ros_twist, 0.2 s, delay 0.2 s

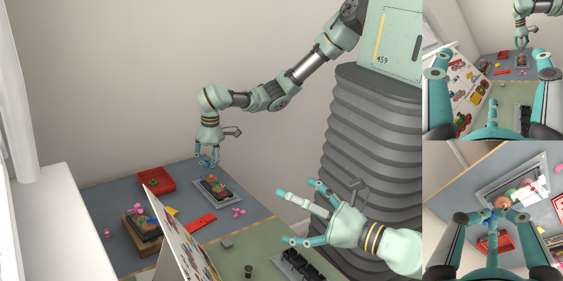R 495 -298 81, 0 0 -100, 79 62 0, 6, tips 0 -11 146, 10 6 146, -9 6 146. L 483 156 232, 44 -90 -7, -87 -44 23, 142, tips 0 82 147, 71 -41 147, -71 -41 147. Base. Camera 895 666 723, -34 -81 -47, -92 38 1

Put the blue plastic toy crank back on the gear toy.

right_twist: {linear: {x: 0.000, y: 0.000, z: -0.004}, angular: {x: 0.00, y: 0.00, z: 0.00}}
right_gripper: {position: 0.000}
right_thumb: {thumb_x: 0.000, thumb_y: 0.000, thumb_z: 0.000}
right_index: {index_x: 0.000, index_y: 0.000, index_z: 0.000}
right_middle: {middle_x: 0.000, middle_y: 0.000, middle_z: 0.000}
left_twist: {linear: {x: 0.000, y: 0.000, z: 0.000}, angular: {x: 0.00, y: 0.00, z: 0.00}}
left_gripper: {position: 0.142}
left_thumb: {thumb_x: 0.000, thumb_y: 0.000, thumb_z: 0.000}
left_index: {index_x: 0.000, index_y: 0.000, index_z: 0.000}
left_middle: {middle_x: 0.000, middle_y: 0.000, middle_z: 0.000}
cmd_vel: {linear: {x: 0.000, y: 0.000}, angular: {z: 0.00}}
